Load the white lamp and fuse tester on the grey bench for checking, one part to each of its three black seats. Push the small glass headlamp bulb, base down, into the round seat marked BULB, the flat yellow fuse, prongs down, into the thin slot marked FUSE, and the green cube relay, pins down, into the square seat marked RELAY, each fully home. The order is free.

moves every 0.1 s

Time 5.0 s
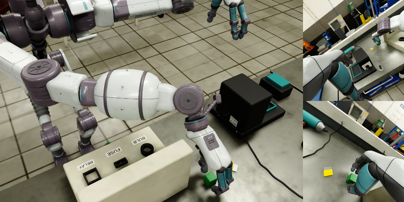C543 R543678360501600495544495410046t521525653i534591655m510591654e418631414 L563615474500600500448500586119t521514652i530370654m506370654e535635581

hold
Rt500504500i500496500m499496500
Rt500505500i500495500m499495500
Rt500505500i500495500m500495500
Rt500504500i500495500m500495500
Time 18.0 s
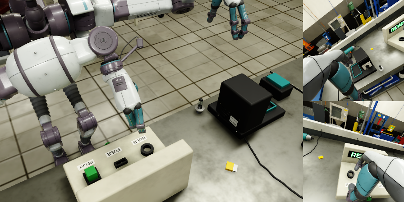C543 R492651392527596502517498402032t524522637i524594640m508554593e366621382 L563615474500600500448500586119t521514652i530370654m506370654e535635580

R548510516501510491500t500505496i501497495
R549511512501510491500t500500499i500501500
R550512507500510491500t500501500i500498500m500500498
R550513501500510491500t500498500i500500499m501500500
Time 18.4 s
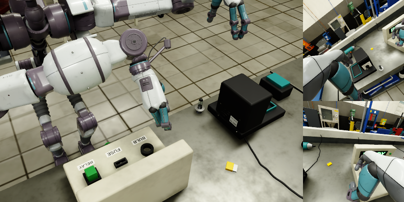C543 R514656398539592500502499400028t524525634i524592637m508554593e385625389 L562615474501600500448500586119t521514652i530370654m506370654e535635580

R550514495499511490500t500502499i500497498m500500501
R549514490499511490500t500501500i500499499m500500501
R547515486499510490500t500501500i500498500e536505524
R545516481498510490500t500502500i500498500m500500499e533498525
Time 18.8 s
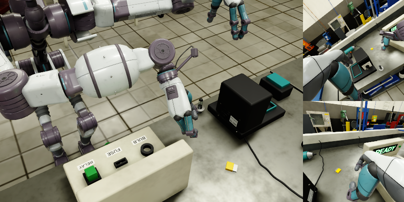C543 R536662394549587493486500401026t524526634i525590635m508554593e402629399 L563615474500600500448500586119t521514652i530370654m506370654e535635580

R543516476497511490500t501505499i501495499m500500496
R540518473497511490500t500501500i500499500m500500499
R535522471497510491500i500501500m500500501
R530522470497509491500
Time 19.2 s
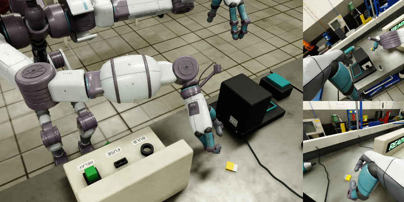C543 R554670383558580482471500404022t524528633i525588635m508554592e416633412 L563615474501600500448500586119t521514652i530370654m506370654e535635580

R523522474497507493500t500499500
R516520481497505495500
R508515488498503497500
R503509493
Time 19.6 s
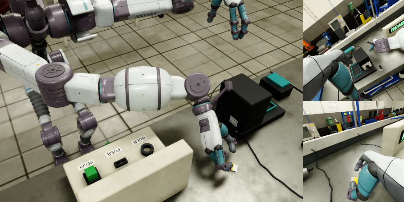C543 R561678375562575476464500407024t524527633i525589635m508554593e424639420 L563615474500600500448500586119t521514652i530370654m506370654e535635580

R500503496
hold
hold
hold
R500501500
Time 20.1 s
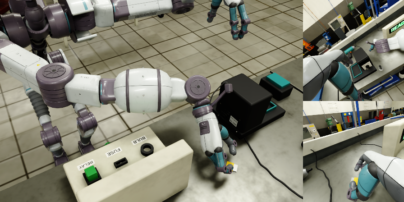C543 R562679374562574475463500407024t524527633i525589635m508554593e424639421 L563615474500600500448500586119t521514652i530370654m506370654e535635581

hold
hold
hold
hold
R500506499499500498500
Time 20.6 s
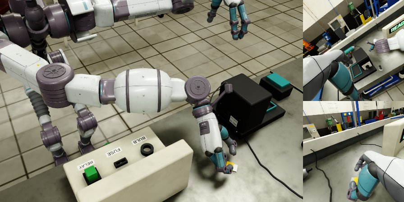C543 R562679374562574475463500407024t524527633i525589635m508554593e424639421 L563615474500600500448500586119t521514652i530370654m506370654e535635580

R500513499498500496500
R500518500498500496500
R501518501499500497500
R500513500
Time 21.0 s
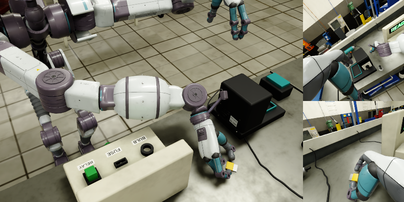C543 R562686374566570474463499407024t524527633i525589635m508554593e422643419 L563615474500600500448500586119t521514652i530370654m506370654e535635581

R500507500
hold
R500502500
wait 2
Rt499503500i500497500
Rt499505500i500495500
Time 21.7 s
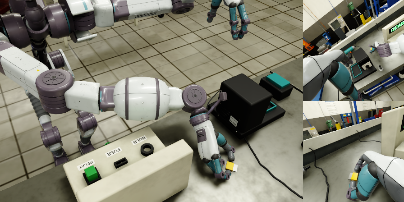C543 R562687374566570474463500407022t525528633i525588635m508554593e422644419 L562615474500600500448500586119t521514652i530370654m506370654e535635580

hold
Ri501495500
Ri501495500
Rt499502500
